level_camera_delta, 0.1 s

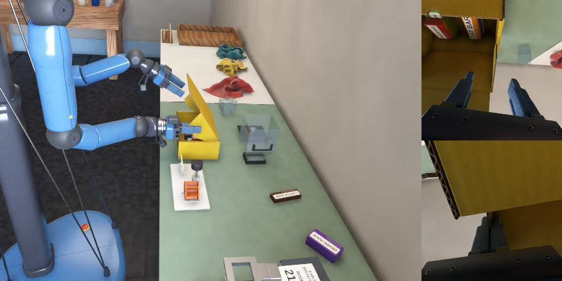R 13 698 1179, 99 2 11, -11 -1 99, 6. L -69 636 1392, 83 55 7, -3 -9 100, 63. Base. Camera 837, 5 54 84, 100 -9 0

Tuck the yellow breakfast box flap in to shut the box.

R500501500500500500497 L485451491519518507500 B500500500
